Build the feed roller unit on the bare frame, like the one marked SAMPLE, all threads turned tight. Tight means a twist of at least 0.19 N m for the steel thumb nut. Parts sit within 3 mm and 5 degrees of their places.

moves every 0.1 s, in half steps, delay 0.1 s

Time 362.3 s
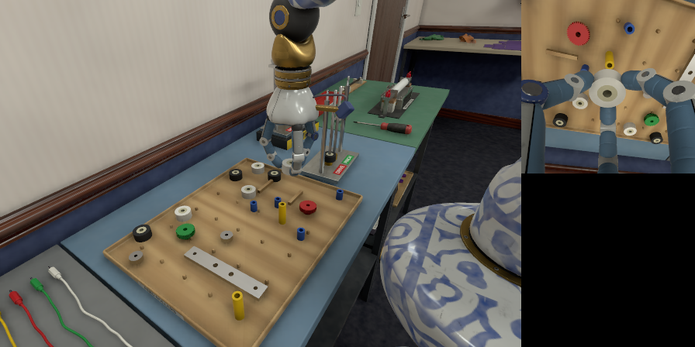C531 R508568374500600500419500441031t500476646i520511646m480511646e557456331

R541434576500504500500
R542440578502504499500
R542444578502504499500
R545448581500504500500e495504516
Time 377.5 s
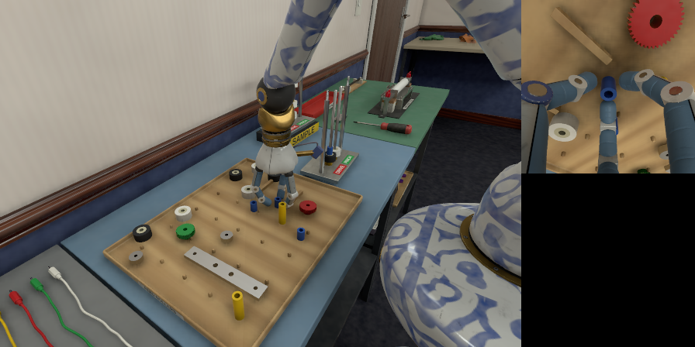C531 R501603387500600500461500408026t500479646i519510646m482511646e532475349

hold
Rt500505500i496498500m503498500
hold
Rt500505500i496498500m503498500
Rt500505500i496498500m504498500
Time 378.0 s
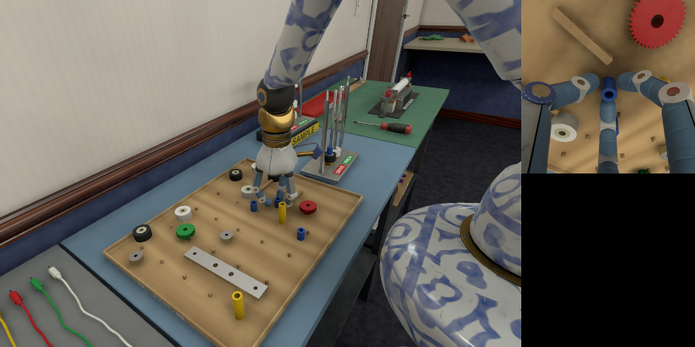C531 R501603387500600500461500408022t500481647i517510647m483510646e532475349

Rt500505500i496498500
Rt500505500i496498500m504498500
Rt500501500i499499500m501500500
Rt500503498i495497497m504498498
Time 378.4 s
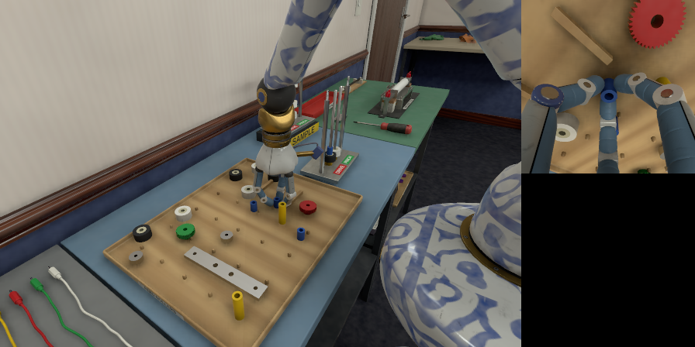C531 R502603387500600500461500408013t500487647i513508647m486508647e532475349

Rt500506496i491495494m508495495
Rt500509495i489493493m511494494
R501488502i490494494
R502466503i491494495
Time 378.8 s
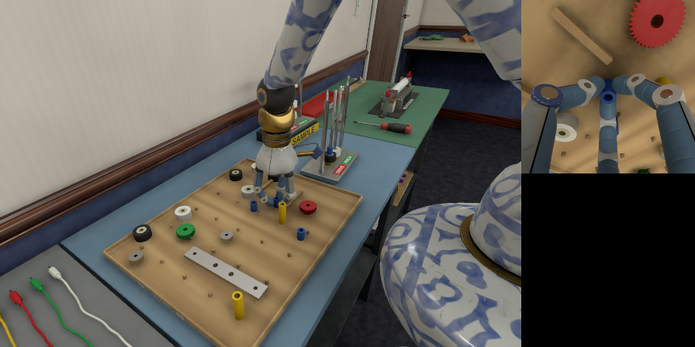C531 R502602387500600500461500408010t500488646i511507646m487507646e532475349

R508440507500504500500
R515418517500510500500
R523404528500516500500
R528402534499520498500
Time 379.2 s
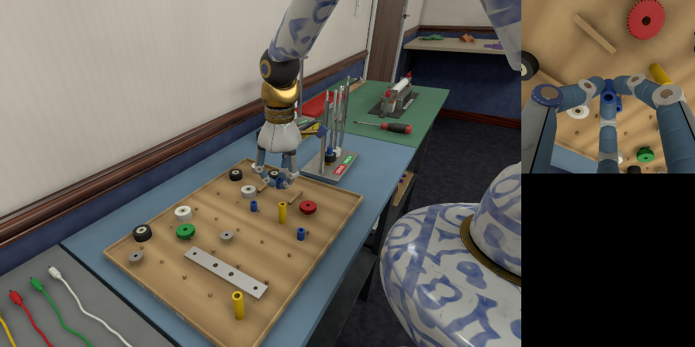C531 R503591389500600501458500409010t500488646i511507646m487507646e539468345

R530404538499522498500
R532406541499522498500
R536410543500522500500e535480487
R540414548500522500500
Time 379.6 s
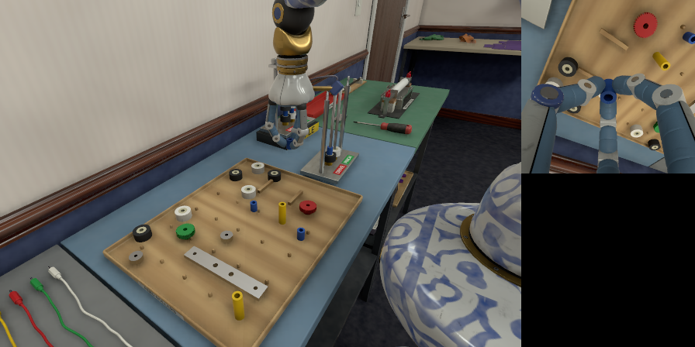C531 R511567398500600500442500418010t500488646i511507646m487507646e549461342

R542418554499522498500
R545422558499522498500
R551430562500522500500
R556438566502522499500
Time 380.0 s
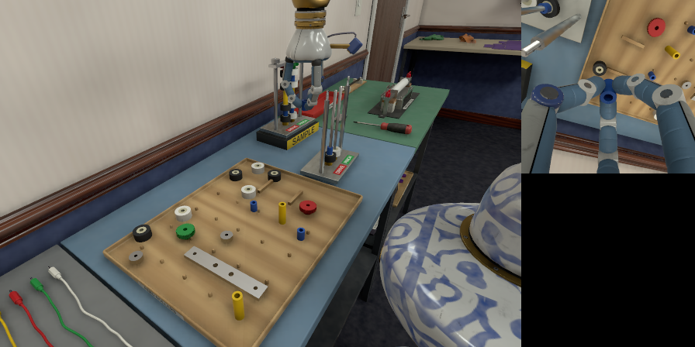C531 R521549409499600500430500429010t500488646i511507646m487507646e556458341

R559450573500522497500
R562464578499522498500m510493494
R565480581500520500500
R565496579500520500500
